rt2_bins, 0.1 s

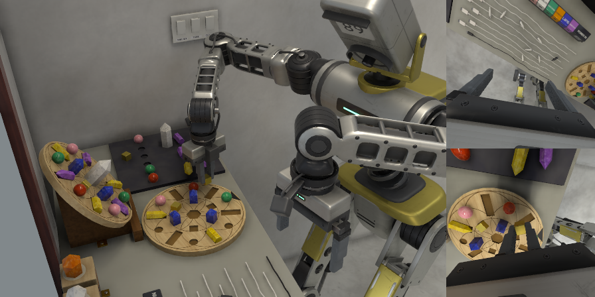R 311 -320 876, -1 -1 -100, -100 -6 1, 20. L 470 210 1130, 0 0 -100, 0 -100 0, 110. Base. Camera 931 624 1728, -49 -67 -56, -80 60 -3

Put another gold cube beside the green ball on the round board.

0 133 140 122 128 128 120 255 128 128 128 128 128 128 0 128 128 128
